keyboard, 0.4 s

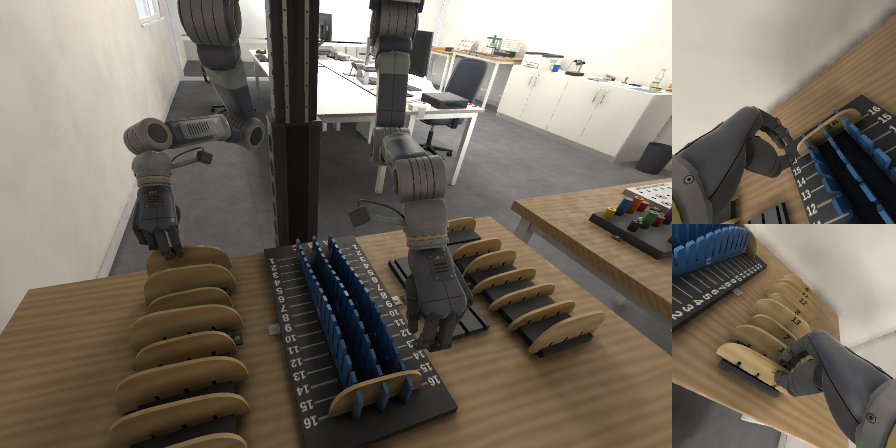R -315 440 496, 1 100 -3, 32 -3 -95, 1, tips 16 40 124, 24 56 125, 6 56 125, -10 40 63, -21 40 57. L 152 399 284, -1 100 -6, -27 6 96, 12, tips 15 -33 124, 23 -60 125, 6 -61 125, -10 -41 60, -22 -40 54. Base. Camera 517, 4 58 82, 100 -6 0

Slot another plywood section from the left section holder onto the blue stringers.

R> d33 r71 w9 x1 thumb -1 -1 0 index 0 -1 0 ring 0 0 -4 little 0 1 -3 L> d57 w69 ring 0 1 5 little 1 1 3
